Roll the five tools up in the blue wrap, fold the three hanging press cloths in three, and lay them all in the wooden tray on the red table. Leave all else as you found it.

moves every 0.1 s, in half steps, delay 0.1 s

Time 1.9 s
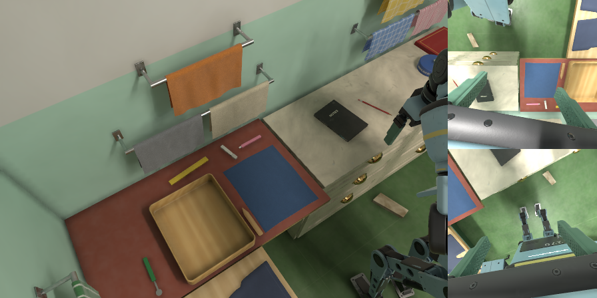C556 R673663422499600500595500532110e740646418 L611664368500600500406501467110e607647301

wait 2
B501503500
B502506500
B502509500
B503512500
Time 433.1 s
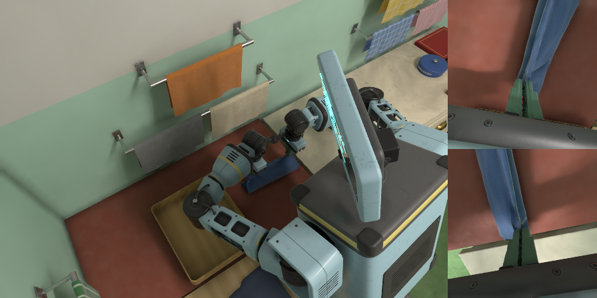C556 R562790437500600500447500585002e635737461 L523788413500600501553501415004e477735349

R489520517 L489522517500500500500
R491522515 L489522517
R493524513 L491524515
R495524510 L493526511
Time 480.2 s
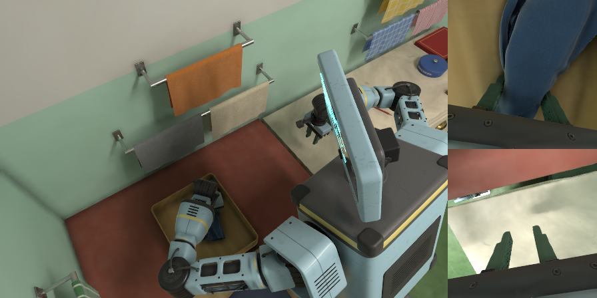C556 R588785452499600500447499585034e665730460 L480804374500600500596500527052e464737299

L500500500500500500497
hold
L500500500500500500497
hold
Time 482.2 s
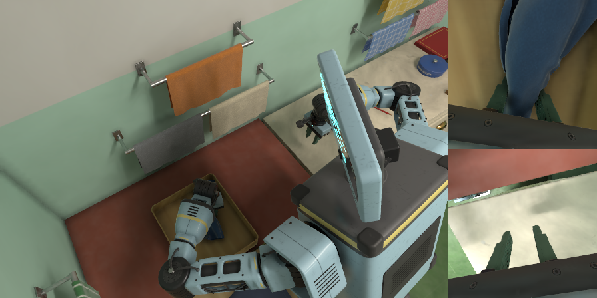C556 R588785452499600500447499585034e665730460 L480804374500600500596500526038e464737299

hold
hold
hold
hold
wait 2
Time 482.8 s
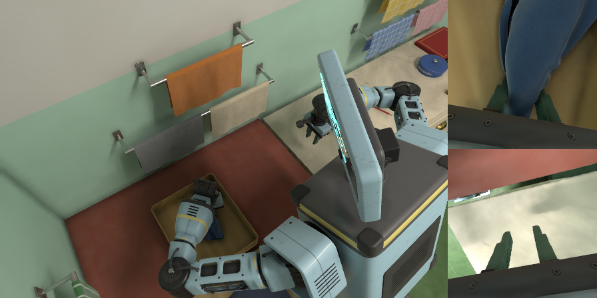C556 R588785452499600500447499585034e665730460 L480804374500600500596500526038e464737299

hold
hold
hold
hold
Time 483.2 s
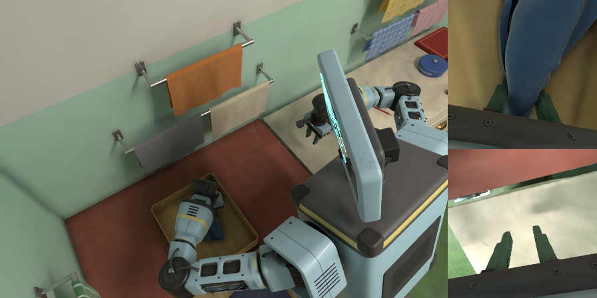C556 R588785452499600500447499585034e665730460 L480804374500600500596500526038e464737299

hold
hold
hold
hold
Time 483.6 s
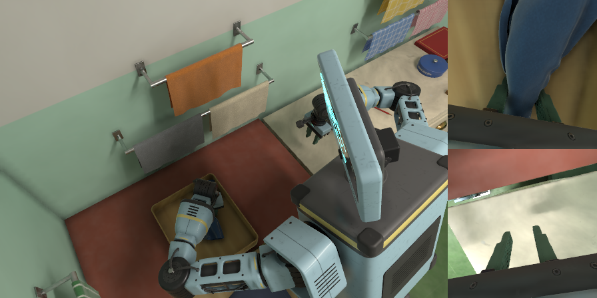C556 R588785452499600500447499585034e665730460 L480804374500600500596500526038e464737299

hold
hold
hold
hold
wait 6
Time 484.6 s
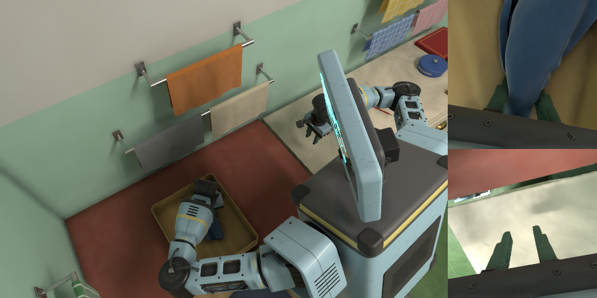C556 R588785452499600500447499585034e665730460 L480804374500600500596500526038e464737299

hold
hold
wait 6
L499492494500498500500
L499482490500496500500
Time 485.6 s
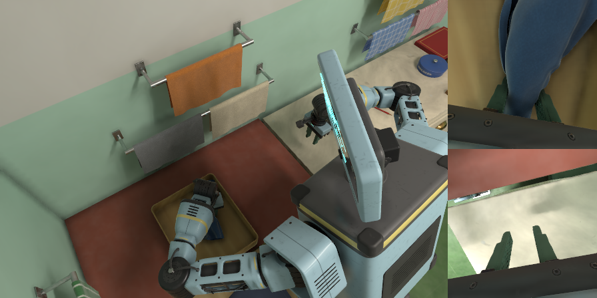C556 R588785452499600500447500585034e665730460 L480804374500600500596500527038e464737298

L495476486500494500500
L492476483500494500500
L490484479500492500500
L488492477500490500500
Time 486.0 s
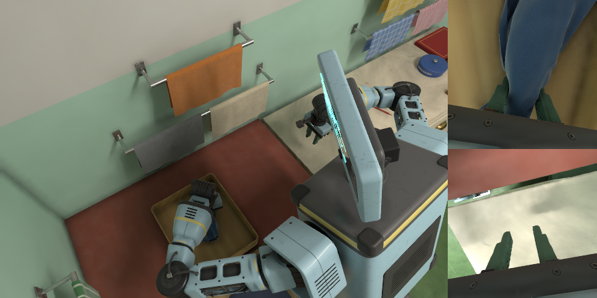C556 R588785452499600500447499585034e665729460 L478799370500600500595500532037e463734294

L484496477500488500497
L480498476500488500496
L478498474500486500500
L476498474500486500500
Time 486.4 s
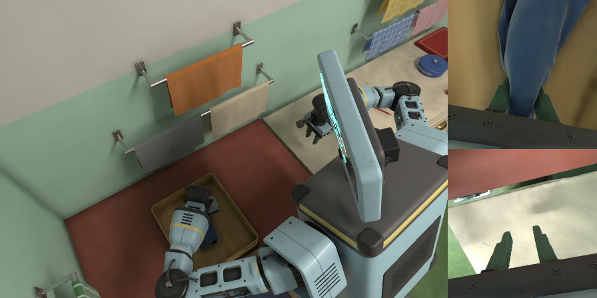C556 R588785452499600500447499585034e665730460 L474799365500600500592500539035e464733289

L474500472500488500500
L474500472500488500500
L474498474500488500500
L474498476500490500500
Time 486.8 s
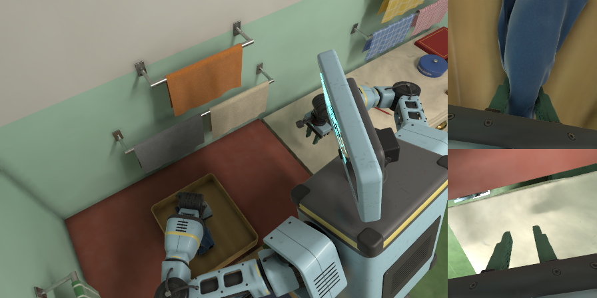C556 R588785452499600500447499585034e665730460 L469798359500600500588500548035e464730283

L474502476500492500500
L474504476500494500500
L476506478500496500500
L476510480500496500500
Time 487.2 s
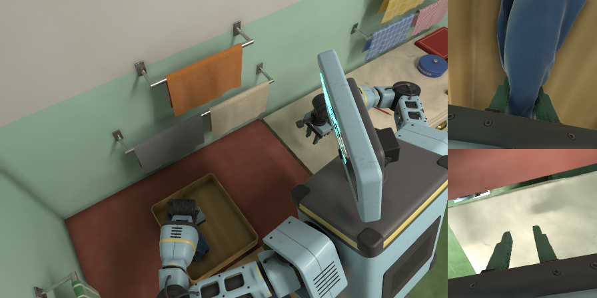C556 R588785452499600500447499585034e665730460 L462799353500600500585500553034e466727277

L476516482500496500497
L479518484500498502496
L483516489
L489512493500500500500
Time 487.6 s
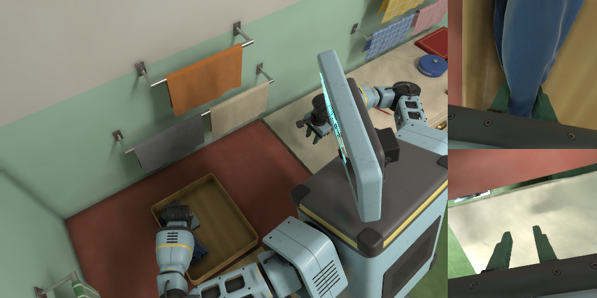C556 R588785452499600500447499585034e665730460 L458803350500600500584500555032e466727276

hold
L500502498
hold
L500500500
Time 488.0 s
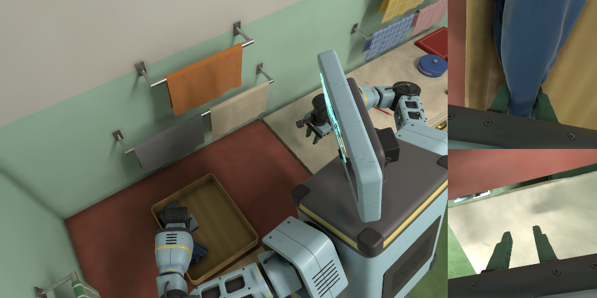C556 R588785452499600500447499585034e665730460 L457804350500600500584500555032e466727275

hold
hold
hold
hold
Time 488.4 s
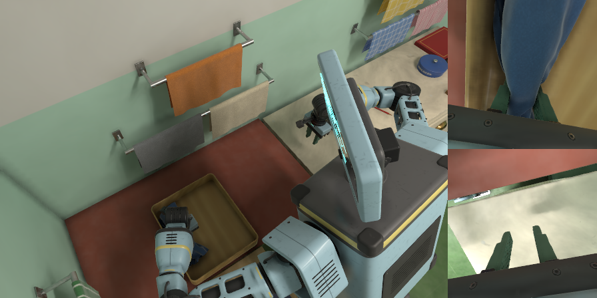C556 R588785452499600500447499585034e665730460 L457804350500600500584500555032e466727275

hold
hold
hold
hold
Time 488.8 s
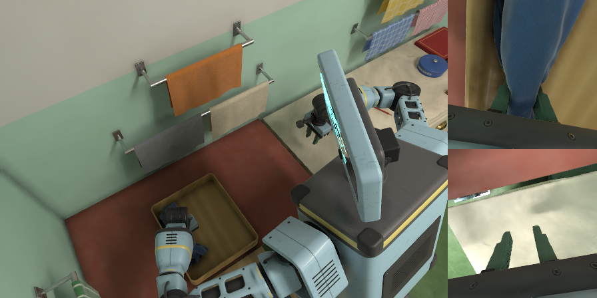C556 R588785452499600500447499585034e665730460 L457804350500600500584500555031e466727275

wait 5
L498500498
L497500494
L495500490
L493500491
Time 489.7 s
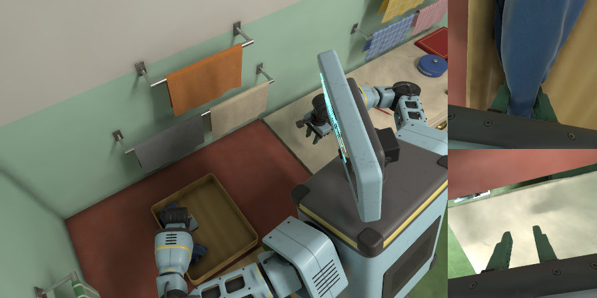C556 R588785452499600500447499585034e665730460 L457804349500600500584500555031e466727275

L495500492
L497500494
L498498496
hold
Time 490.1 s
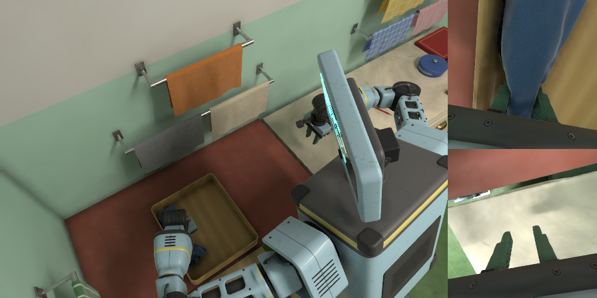C556 R588785452499600500447499585034e665730460 L456804347500600500584500555031e467726274

L500500500
hold
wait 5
L502500502500500500511
L502500502500500500519
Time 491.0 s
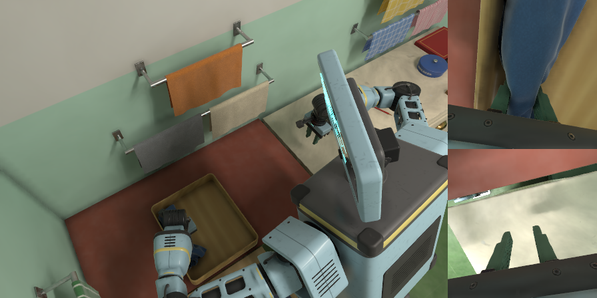C556 R588785452499600500447499585034e665730460 L456804347500600500584500555031e467726274

hold
L500500500500500500504
L502500502
L504498502500500500504
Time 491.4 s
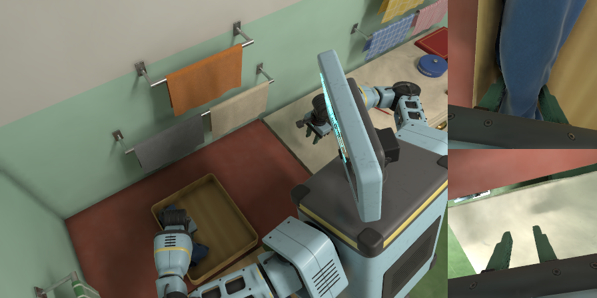C556 R588785452499600500447499585034e665730460 L456804348500600500584500555052e467726274

L504488502
L502478502
L502466500
L500456500
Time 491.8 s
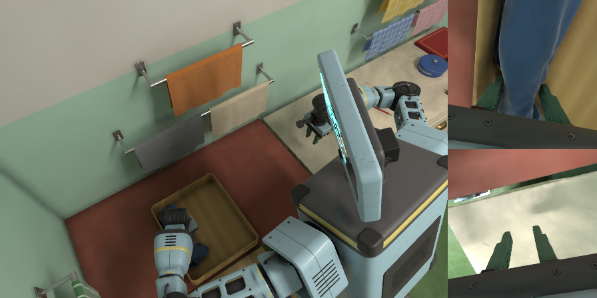C556 R588785452499600500447499585034e665730460 L457801348500600500584500555056e467726273

L500452500
L502452502
L500454502
L498460502500500502500
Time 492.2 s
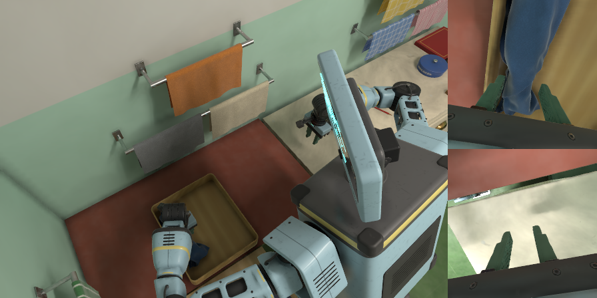C556 R588785452499600500447499585034e665730460 L457790348500600500584500555056e467722272

L495462508506500503500
L493464515510502505500
L490466519515502509500
L488466525517500513500
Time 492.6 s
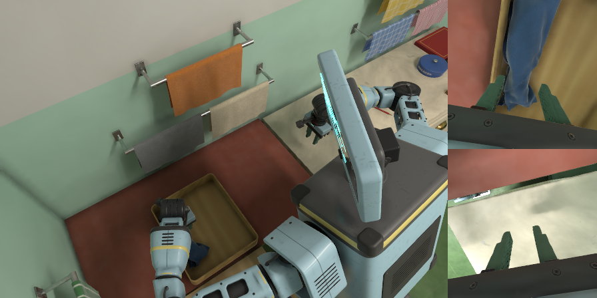C556 R588785452499600500447499585034e665730460 L455781350496600506584500554056e467719270

L486468529521500514500
L484470529523502514500
L486478523519502512500
L490484519513502509500
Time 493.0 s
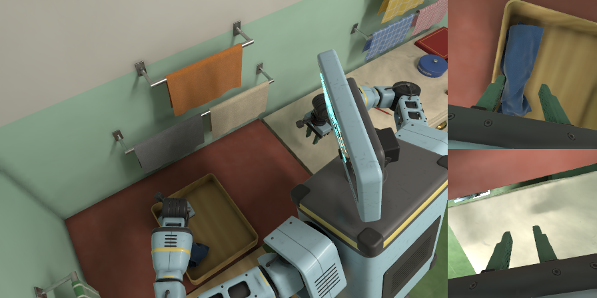C556 R588785452499600500447499585034e665730460 L453775356487597520584500554056e468717267

hold
L498498502502500502500
hold
hold
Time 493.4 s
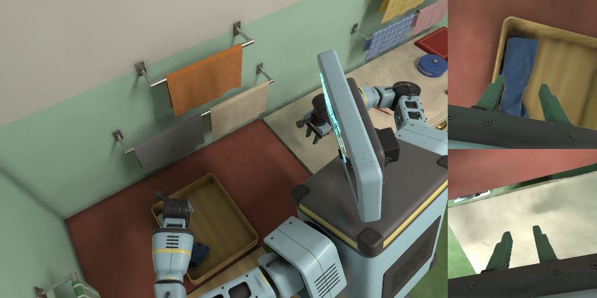C556 R588785452499600500447500585034e665730460 L451773358483595526585500553056e468717267

R486494495497504506500 L496496502504504502500
R469486493493510513500 L490492505508508505497
R453480488490516519500 L486490505513512509500
R442476485488520525500 L485488507517514511500
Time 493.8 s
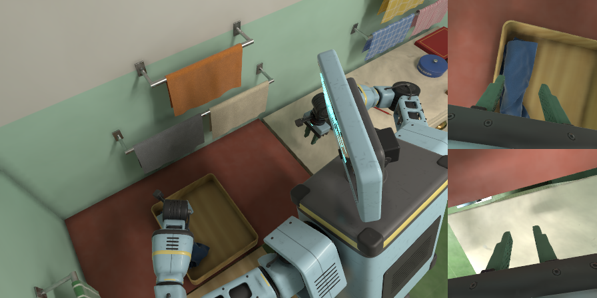C556 R584782451493600497451499587034e664730460 L450772359482593531587500550053e470715264

R438474483488520527500 L483486508519514510500
R438474483490520527500 L481486510519514508500
R437476485490520527500 L479488512519516508500
R437478485490518529500 L479488514519516508496
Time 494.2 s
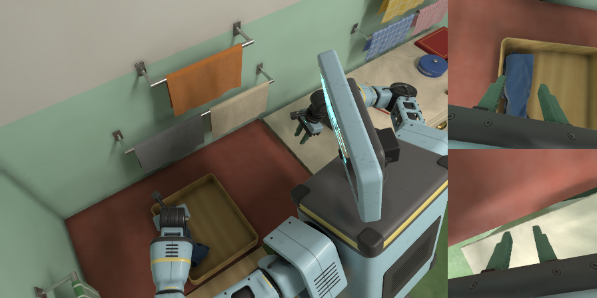C556 R572778447474596492464498593034e662732460 L447769361480588544591501541053e472713260

R435478486490518529500 L479488514521514506500
R435478486492516527500 L481490514521514506500
R435480486492516527500e482512500 L479492514521514506500
R435482486492516529500 L477492516521514506500
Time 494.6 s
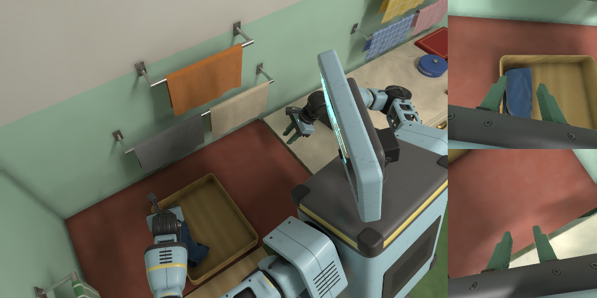C556 R555772444451587491479498598034e657736460 L442767364482578560596500529049e474711257

R435484488494516529500 L479492516521514506500
R435484488496514526500 L479492518520514504496
R435484486496512526500 L477492518522512504500
R435486486496512528500 L477494518522512504500
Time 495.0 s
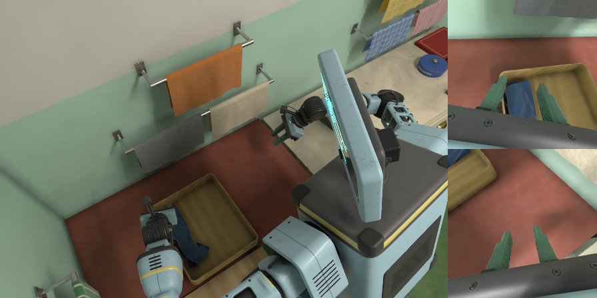C556 R541768441433574494490499599034e650742459 L437765368486566574598500519045e473711257

R433488488496512528500 L477496518522512504500
R433488488498512528500 L478496520522512502500
R433490488500512528500 L478496522522514502500
R433492488500512528500 L476496524524514502497
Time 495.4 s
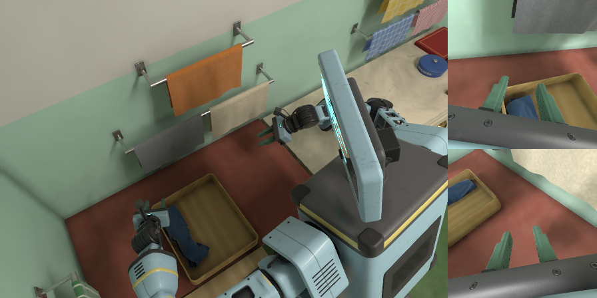C556 R528766438421561498498500600034e644748456 L433764372491555583599499511045e472713259

R431492488500514528500 L474496526526514502500
R431490490500514528500 L474494526526514502500
R431492490503514530500 L474494528526514502500e485536537
R429494490505516532500 L472496528528516500500
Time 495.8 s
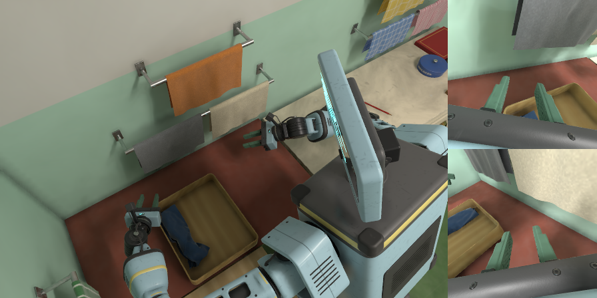C556 R510764436409540508508500600034e632763446 L426764378501536593600499499042e469722267

R429494490505516532500 L471496531528516500500
R429492492505516532500e445556426 L471498531528516498497
R429494492507516532500 L471498531528516498497
R431498492507516530500 L473498530528514498500
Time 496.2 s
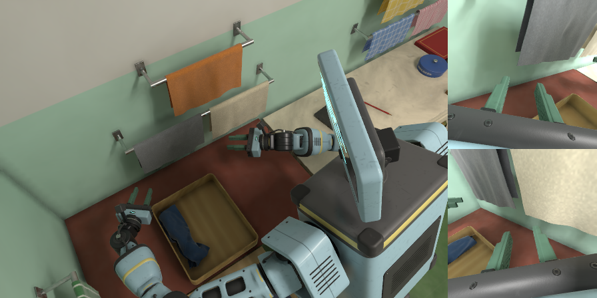C556 R496762434404520518518500598034e622772434 L421763384512518598599499487039e466731277

R445498493506512526500 L478498524524510498500
R463500495506508518500 L485500517516508499500
R482500500 L493500509
R496502500500502502500 L498500504502500498500
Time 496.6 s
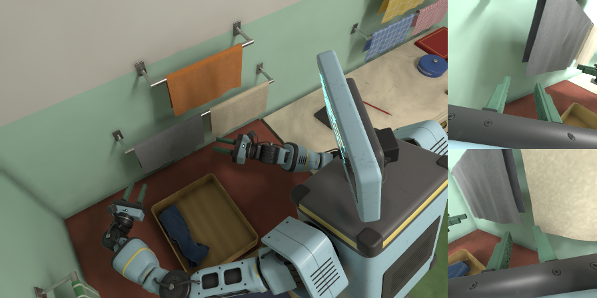C556 R484762432404501526526500596034e612780416 L416763389522501598598500478039e465740293

R500500500
L500502500500500500500
hold
hold
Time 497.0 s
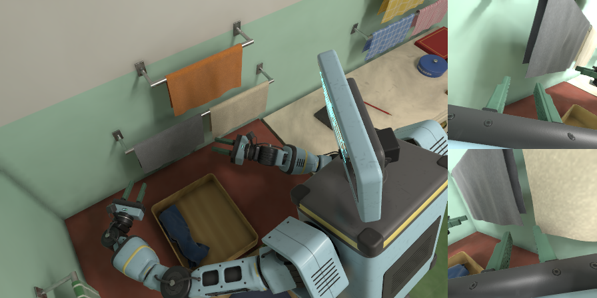C556 R483762432404500527527500596034e611781415 L416763390522500598598500478039e465740295

R492500503 L503500510
R480500504 L506500520
R470502507 L509502531
R465502509 L511502539
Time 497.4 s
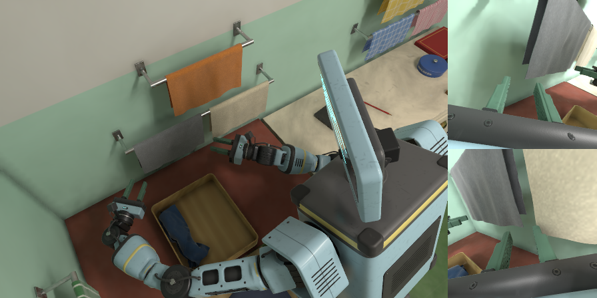C556 R480762433404500527527500596034e607779414 L417763393522500598598500478039e465741297

R463502511 L514502543
R463500509 L513500539
R470502507 L511502531
R480502504 L506500522
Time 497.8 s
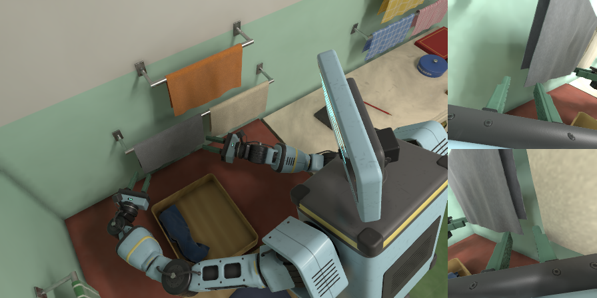C556 R473763435404500527527500596034e601776413 L419763401522500598598500478039e466742300

L503500512
hold
hold
R500500500
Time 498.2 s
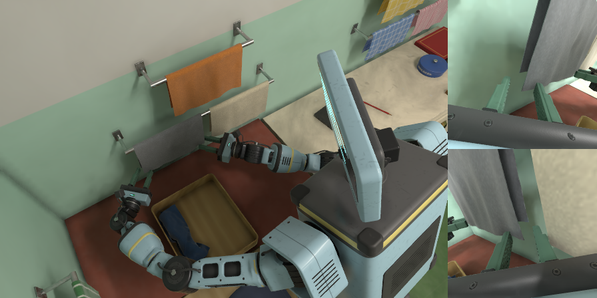C556 R471763435404500527527500596034e599775413 L420763404522500598598500478039e466742302

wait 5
R500500498500502500487 L502500500498500500485
R498500496498502500475 L504500500498500498471
R498500496 L504500498
R500500496500500500481 L504500500500500500482
